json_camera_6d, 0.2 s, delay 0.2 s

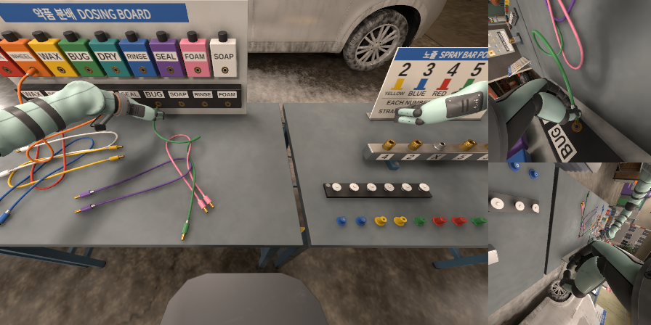R 347 -111 393, 1 -30 95, -94 31 11, 0, tips 15 31 90, 16 48 92, 5 37 63. L -314 -173 635, -8 -30 95, -96 -24 -16, 6, tips 16 -31 105, 15 -51 93, 4 -49 106. Base. Head 0 45. Camera 1329, 0 -59 -81
{"right": {"position": [0.347, -0.111, 0.393], "rotation": [0.327, 0.903, 0.278, -0.945, 0.309, 0.108], "gripper": 0.000, "thumb": [0.015, 0.031, 0.090], "index": [0.016, 0.048, 0.092], "middle": [0.005, 0.037, 0.063]}, "left": {"position": [-0.314, -0.173, 0.635], "rotation": [-0.279, 0.923, 0.263, -0.957, -0.243, -0.160], "gripper": 0.006, "thumb": [0.016, -0.031, 0.105], "index": [0.015, -0.051, 0.093], "middle": [0.004, -0.049, 0.106]}, "base": [0.000, 0.000, 0.000], "head": [0.000, 0.785]}

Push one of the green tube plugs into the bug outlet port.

{"right": {"position": [0.347, -0.111, 0.393], "rotation": [0.327, 0.903, 0.278, -0.945, 0.309, 0.109], "gripper": 0.000, "thumb": [0.015, 0.031, 0.090], "index": [0.015, 0.048, 0.092], "middle": [0.005, 0.037, 0.063]}, "left": {"position": [-0.317, -0.180, 0.637], "rotation": [-0.319, 0.909, 0.270, -0.948, -0.301, -0.107], "gripper": 0.000, "thumb": [0.016, -0.049, 0.098], "index": [0.015, -0.048, 0.092], "middle": [0.005, -0.041, 0.102]}, "base": [0.000, 0.000, 0.000], "head": [0.000, 0.785]}
